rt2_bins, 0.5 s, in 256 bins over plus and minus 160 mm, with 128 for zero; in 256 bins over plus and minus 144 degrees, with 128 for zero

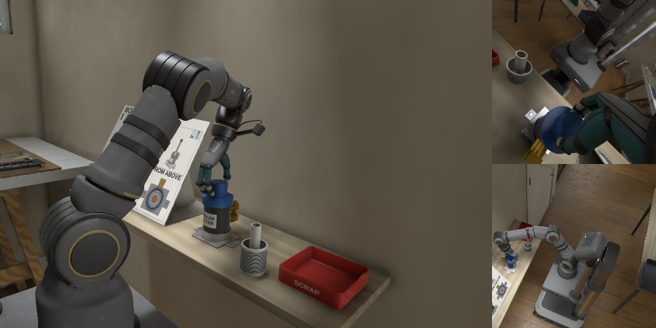R 434 130 134, 26 0 -97, -97 1 -26, 38, tips 13 14 105, 19 65 105, 4 64 105. Base. Camera -138 -479 407, 71 65 -25, 69 -72 7

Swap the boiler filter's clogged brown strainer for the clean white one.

0 128 129 128 128 128 83 102 128 124 128 128 132 128 128 132 128 128 128 128
